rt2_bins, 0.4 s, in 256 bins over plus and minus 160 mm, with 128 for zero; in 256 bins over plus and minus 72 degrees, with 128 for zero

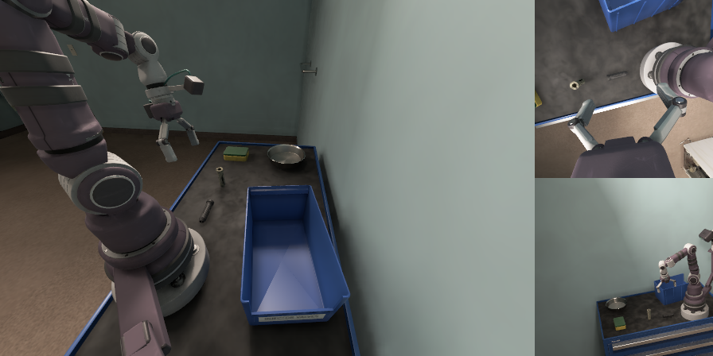R 128 107 202, 4 -27 -96, -67 -72 17, 92. Camera 54 -273 399, 49 61 -62, 78 -62 0

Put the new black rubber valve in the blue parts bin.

0 129 130 79 108 96 140 0
